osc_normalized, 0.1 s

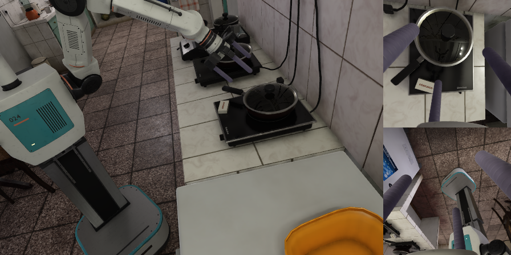R 625 -382 249, 0 0 -100, 0 -100 0, 116. L 579 659 170, 49 41 -77, 85 -42 32, 116. Camera 1156 -3 643, -65 42 -63, 67 72 -21

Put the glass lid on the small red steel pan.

done
